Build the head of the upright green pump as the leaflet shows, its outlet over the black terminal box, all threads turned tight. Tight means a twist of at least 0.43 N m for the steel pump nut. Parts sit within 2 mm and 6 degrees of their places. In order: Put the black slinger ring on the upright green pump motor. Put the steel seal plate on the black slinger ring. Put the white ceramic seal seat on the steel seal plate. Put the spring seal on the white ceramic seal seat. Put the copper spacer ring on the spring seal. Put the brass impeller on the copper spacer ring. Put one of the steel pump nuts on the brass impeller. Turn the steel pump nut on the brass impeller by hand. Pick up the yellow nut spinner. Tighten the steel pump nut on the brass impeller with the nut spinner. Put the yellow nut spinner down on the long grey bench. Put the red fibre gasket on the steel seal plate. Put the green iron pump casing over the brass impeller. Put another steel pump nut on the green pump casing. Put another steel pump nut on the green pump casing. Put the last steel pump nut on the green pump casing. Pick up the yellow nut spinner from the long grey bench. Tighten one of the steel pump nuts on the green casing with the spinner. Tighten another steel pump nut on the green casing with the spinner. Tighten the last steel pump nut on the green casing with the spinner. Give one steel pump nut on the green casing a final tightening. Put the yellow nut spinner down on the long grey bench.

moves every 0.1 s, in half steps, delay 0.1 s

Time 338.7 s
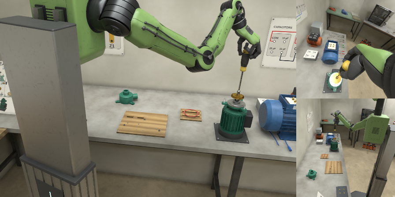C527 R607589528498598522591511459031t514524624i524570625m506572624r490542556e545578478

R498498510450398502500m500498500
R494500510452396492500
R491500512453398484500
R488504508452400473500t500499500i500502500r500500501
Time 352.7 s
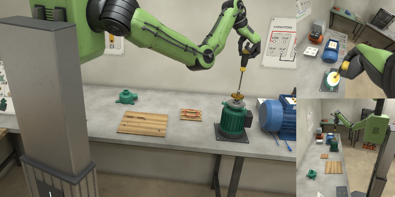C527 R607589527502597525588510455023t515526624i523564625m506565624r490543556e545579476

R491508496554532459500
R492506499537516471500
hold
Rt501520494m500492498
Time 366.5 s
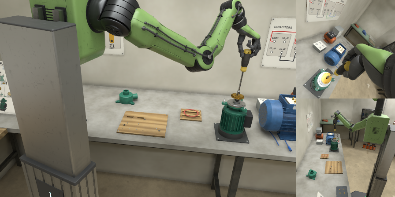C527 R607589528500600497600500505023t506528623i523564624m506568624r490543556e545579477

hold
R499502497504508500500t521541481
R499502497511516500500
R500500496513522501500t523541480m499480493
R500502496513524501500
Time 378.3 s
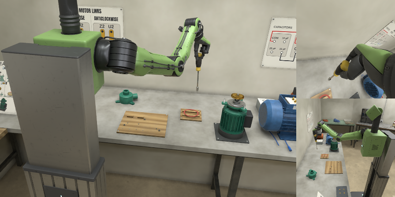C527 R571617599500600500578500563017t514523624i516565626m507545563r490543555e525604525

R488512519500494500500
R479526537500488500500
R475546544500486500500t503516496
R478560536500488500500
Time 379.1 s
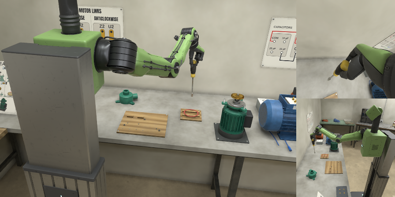C527 R567632608500600500572500570016t515524624i516565626m507545563r490543555e521608527

R498498499
hold
R500500500500498500500t501517496i502483494
R499504508495488496500t501518496i502482494
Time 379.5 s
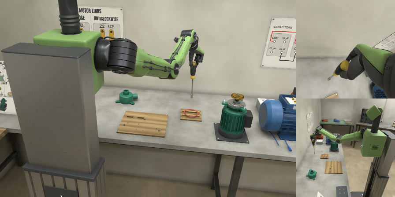C527 R566634608500600500572500570016t515524624i516565626m507545563r490543555e520608527

R498510516492478493500
R490512520492472488500
R482512519490470486500
R477512515490468486500
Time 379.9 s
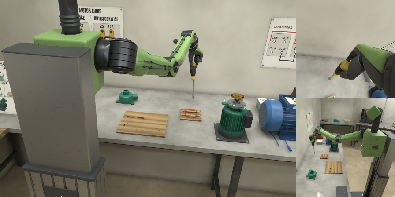C527 R566636610505600496562500578016t515523625i515565625m507545563r490543555e519606529

R477514510490470486500
R474518507491470484500
R470520506493470485500
R468524500494470483500
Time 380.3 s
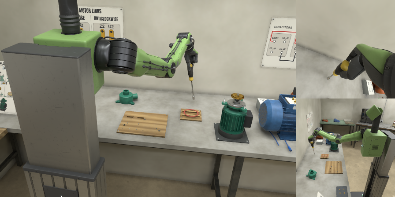C527 R562639613518598492543500590016t515523625i515565625m507545563r490543555e516609529

R469528497494472483500
R479532498496482488500
R490528498498492495500
R496518499
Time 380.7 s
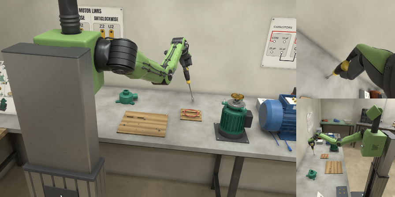C527 R557644613530595492525500597016t515523625i515565625m507545563r490543555e513616527

R498506499500498500500
R500502500500500500500
hold
R498504499500500500500
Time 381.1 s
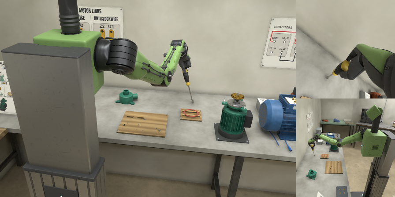C527 R556646613531595492524500597016t515523625i515565625m507545563r490543555e513618526

R485510499499494497500t501516496i502485495
R469518497498488495500t501515497i502486496
R457526494498484493500t501514497
R451534494498484495500i502487496
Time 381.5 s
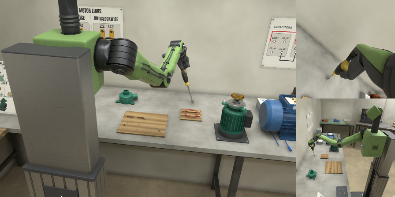C527 R553647612533594493520500598017t515523625i515565625m507545563r490543555e511620525

R451538494498488499500
R452534497501492503500t501513497
R456538496500496504500
R467544498500498506500
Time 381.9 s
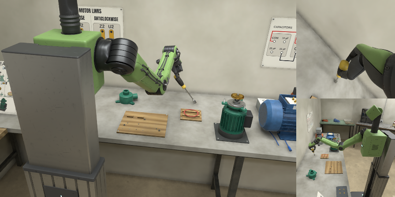C527 R543654611535594496511500599017t515523625i515565625m507545563r490543555e506628522

R478552500
R491556501501500503500
R496560499501500503500
R498558499
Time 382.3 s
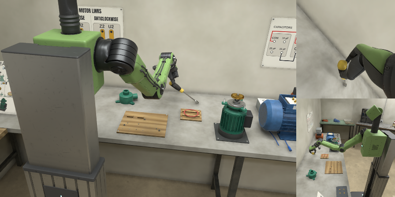C527 R539664611532595497510500599017t515523625i515565625m507545563r490543555e503631519

R497556501i502488497
R497558501501500503500
R497558501
R497554501
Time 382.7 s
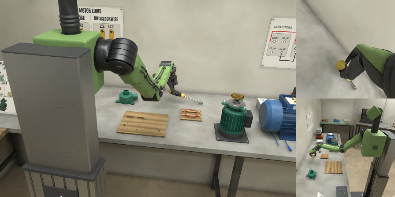C527 R538677611531595497511500599017t515523624i515565625m507545563r490543555e502633518

R497548501499500502500
R497540501
R497530501
R498524499
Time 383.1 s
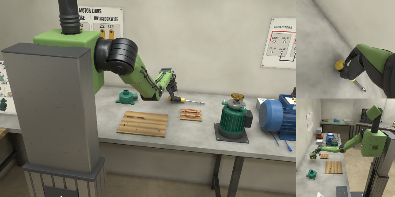C527 R538687611530595497510500599017t515523624i515565625m507545563r490543555e502633519

R497512501502500501500
hold
hold
R500504500t501509498i501491497
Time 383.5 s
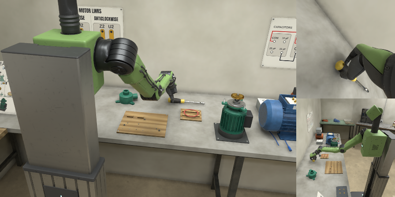C527 R538690611529596497510499599017t515523624i515565625m507545563r490543555e502633519

Rt500503499i500497499
Rt500499500i500501500
Rt500498500i500502500
Rt500497500i500503500
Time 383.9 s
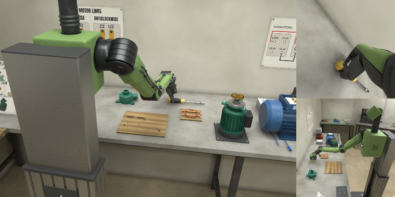C527 R538690611529596497510499599018t514522624i515566625m507545563r490543555e502633519

Rt500496500i500504500
Rt500491500i500512500m500499505r500498504
Rt500495500m500499506r500497506
Rt501497500m500500506r500497507
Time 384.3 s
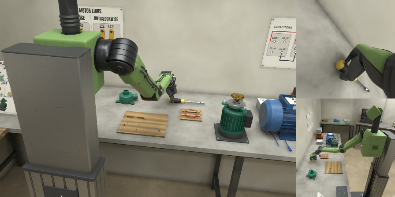C527 R538690611529596497511500599029t514515624i515575625m507544565r490542558e502633519

Rm500500506r500499506
Rm500500505r500500504
hold
Rm500500502r500500501
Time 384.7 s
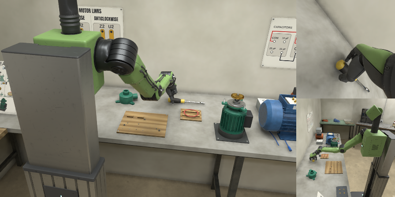C527 R538690611529596497510500599033t515514624i515579625m507544572r490540564e502633519

Rr500500501
hold
hold
hold
R500502500
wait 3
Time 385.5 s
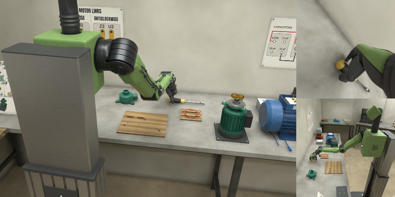C527 R538691611529596497510500599033t515514624i515579625m506544574r490540566e502633519

R500474500500502500500
R500446500
R497422503508500497500
R490412503515498495500
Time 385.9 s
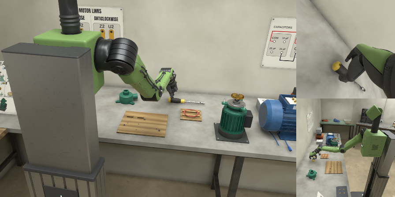C527 R538683611529596498511499599033t515514624i515579625m506544574r490540566e502633518

R483408500523496491500
R478410496528492489500
R470412489531492486500
R466412483532490489500
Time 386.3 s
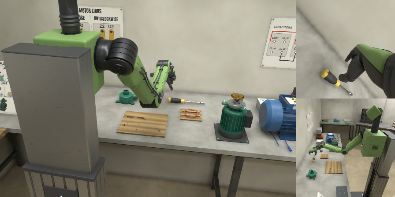C527 R535664611536592515507481598033t515514624i515579625m506544574r490540566e501639512

R466418478530492490500
R470432478524492492500
R480460484515496495500
hold
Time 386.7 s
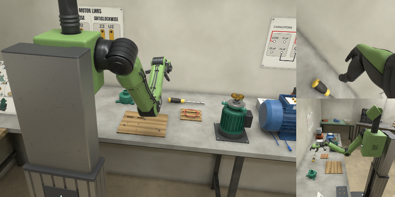C527 R528648607540584535500462592033t515514624i515579625m506544574r490540566e499645503

hold
hold
hold
R500498500
Rt500498501i501504501m499500504r500500501
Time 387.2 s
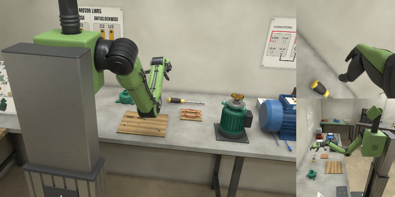C527 R528648607541584536499461592033t515514624i515579625m506544574r490540566e499646502

Rt500490501i502513501m499501520r500498513
Rt500481500i504521500m498522542r499511539
Rt500478498i505520498m498555544r497547553
Rt500484498i504513498m499553528r498564539
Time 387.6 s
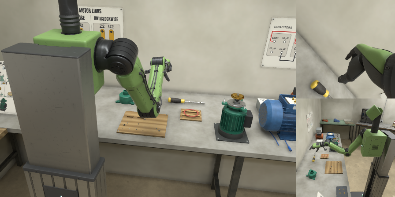C527 R528647607541584536499461592051t515504625i517593627m505546598r490538583e499646502

Rm500538508r499547515
Rm500517500r500525500
Rt500499500r500511498
Rr500507499
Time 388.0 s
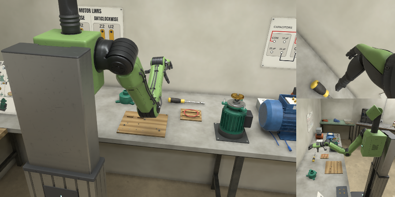C527 R528647607541584536499461592096t515488623i521604625m504603626r488600623e499646502

B500500506
B500500516
B500500529
R497500503 B500500540
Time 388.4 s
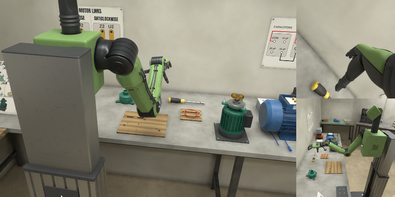C527 R525647609540584536498461592096t515488623i521604625m504606625r487607622e498646503

R495500502 B500500550
B500500560
B500500567
R497500501 B500500573
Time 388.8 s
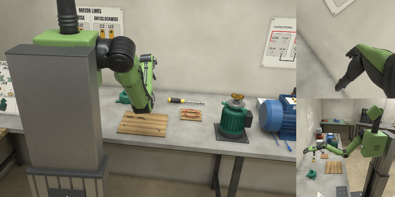C527 R503647621534584542485461591096t515488623i521604625m504606625r487607622e491646512

B500500578
B500500581
B500500582
B500500581
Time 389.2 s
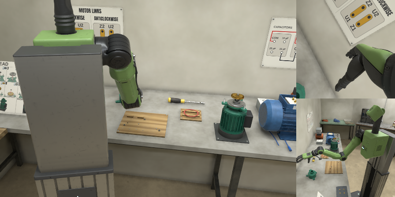C527 R464648633524584548465461585096t515488623i521604625m504606625r487607622e476646525

B500500579
B500500574
B500500568
B500500560
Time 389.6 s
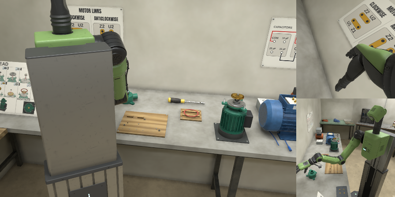C527 R418647636511584553445461574096t515488623i521604625m504606625r487607622e455646535

B500500551
R501500498 B500500542
R503500499 B500500531
B500500519
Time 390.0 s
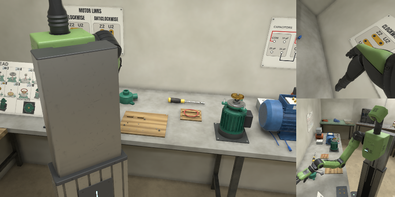C527 R394647633504584554436461566096t515488623i521604625m504606625r487607622e447646537

R502500501 B499500507
R502500501 B490500501
B474500499
B458500499
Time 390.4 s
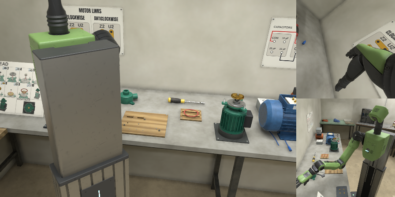C527 R389648631503584554433462564096t515488623i521604625m504606625r487607622e445646536

B448500499
B445500500
B449500500
B458500500
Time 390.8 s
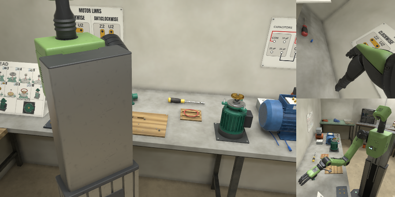C527 R401647614503584554434461564096t515488623i521604625m504606625r487607622e456646520

B473500500
B490500499
B500500494
R495506507 B502500484
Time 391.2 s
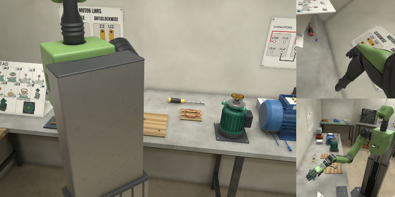C527 R409647603502584554434461564096t515488623i521604625m504606625r487607622e463646510

B500500473
R506496496 B500500462
B500500453
R503500499 B500500445
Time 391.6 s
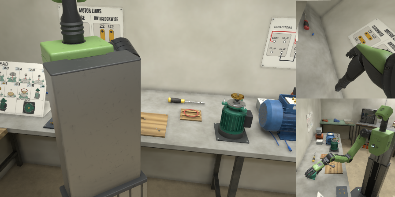C527 R420647607507584554438461568096t515488623i521604625m504606625r487607622e469646509

B500500437
B500500431
R503498499 B500500425
B500500421
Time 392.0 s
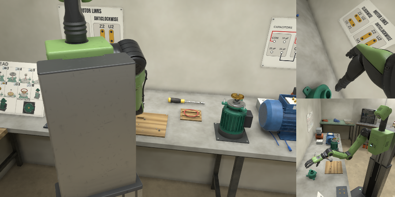C527 R452648609516584552451461578096t515488623i521604625m504606625r487607622e483646504

B500500418
R500500500 B500500417
B500500416
B500500417
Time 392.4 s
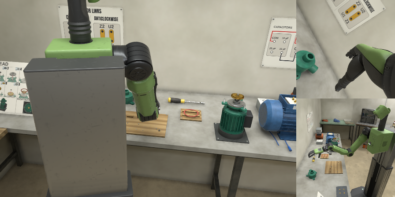C527 R495648603528584546471461588096t515488623i521604625m504606625r487607622e500646494

B500500419
B500500423
B500500429
B500500435
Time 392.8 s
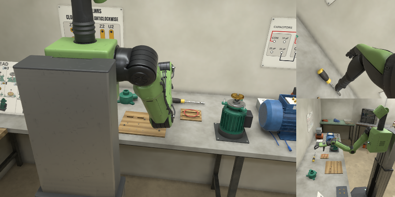C527 R535647587538584539492461592096t515488623i521604625m504606625r487607622e514646480

B500500442
R500500500 B500500450
R499500502 B500500459
B500500469
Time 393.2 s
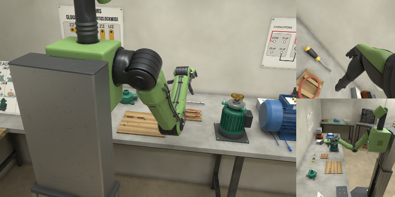C527 R561647570544584532508461592096t515488623i521604625m504606625r487607622e522646468

B500500480
B500500490
R497498501
hold
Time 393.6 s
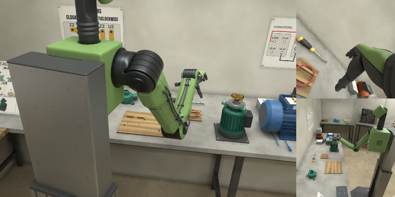C527 R570648562546584529515461591096t515488623i521604625m504606625r487607622e525646463

R499500502
hold
R500500500
hold
hold
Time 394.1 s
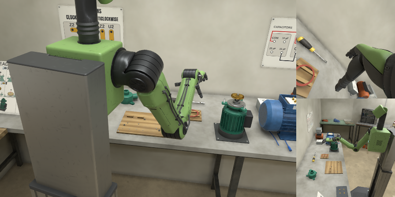C527 R570647562546584529514461591096t515488623i521604625m504606625r487607622e525646463

hold
R498518510495506513500t500503501i500499500m500497500r500497500
R497534520490510526500
R494542526488514532500m500498500
R491542524488514532500
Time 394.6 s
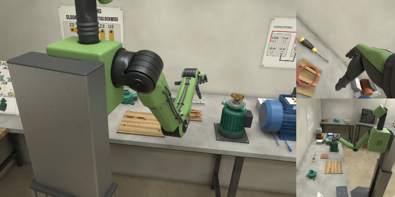C527 R569651564539589524521466592096t515490624i521600626m504604625r488604622e525644467

R487540523488516532500
R481536521486516531500
R480534518486516531500
R478534517485516528500
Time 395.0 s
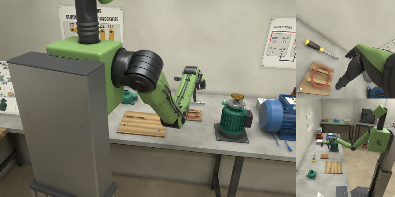C527 R565661569517598510539484591096t515490624i521599626m504603625r488604622e524638477

R477546515486514525500
R479558511488510519500
R486562503493506512500
R495554502
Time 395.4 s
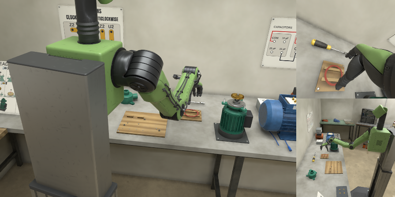C527 R561670571502600501548499588096t515491624i521599626m504603625r488604622e523634482

R498534499
R500512500
R500500500
hold
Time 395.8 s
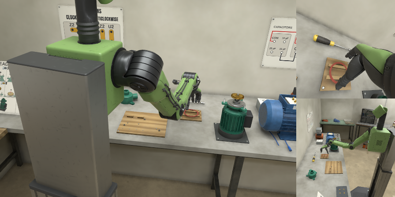C527 R560677571500600500549500587096t515491624i521599626m504603625r488604622e523635482

R500502500
R503520499
R505540498
R506548496
R503544497
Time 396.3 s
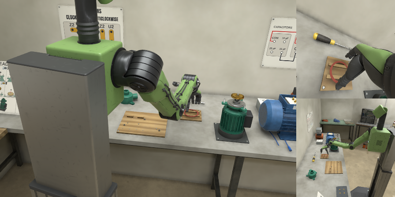C527 R561681571500600500549500587096t515491624i521599626m504603625r488604622e523635481

R503536499
R500528500
R500514500
hold
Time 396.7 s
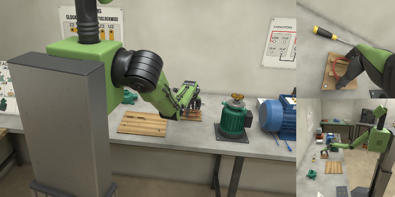C527 R561689571500600500549500587096t515491624i521599626m504603625r488604622e523635481

R500500500
hold
Rt500505500i500501499m500496500r500496500
Rt500506500i500500499m500495500
Rt500505500m500495500r500495500
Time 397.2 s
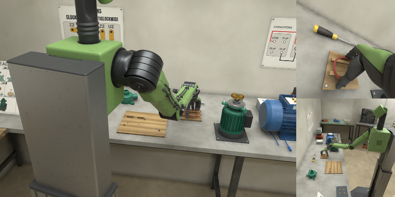C527 R561690571500600500549500587090t515494624i520597627m504601625r488602622e523635481

Rt500505500m500495500r500495500
Rt500501500i501508498m500495500r500495500
Rm500495500r500495500
Rt500503500m500499500r500498500
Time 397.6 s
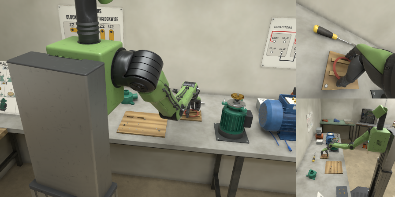C527 R561690571500600500549500587086t515497624i521599626m504595625r488595622e523635481

Rt500509501i500499500
Rt500511501m500499500
Rt500508501i500497501m500497500
Ri500498501m500493500r500499500
